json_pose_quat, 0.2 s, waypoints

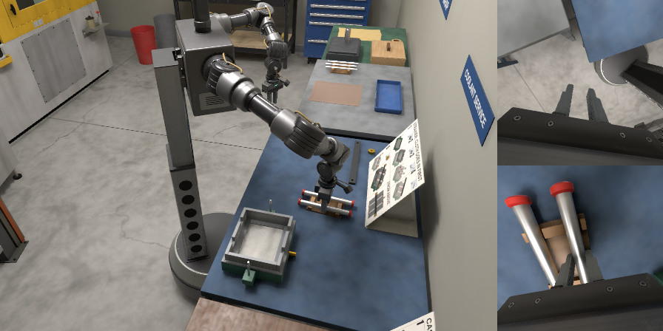R 406 -483 874, 0 0 -100, -58 -81 0, 21. L 402 216 982, 0 0 -100, -89 -45 0, 26. Base. Camera -134 -1474 1954, 18 77 -62, 97 -25 -3
{"right": {"position": [0.406, -0.483, 0.874], "rotation": [0.000, 0.952, -0.306, 0.002], "gripper": 0.021}, "left": {"position": [0.402, 0.216, 0.982], "rotation": [0.001, -0.852, 0.524, 0.002], "gripper": 0.026}, "base": [0.000, 0.000, 0.000]}

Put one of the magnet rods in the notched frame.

{"right": {"position": [0.406, -0.483, 0.879], "rotation": [0.000, 0.952, -0.306, 0.003], "gripper": 0.000}}
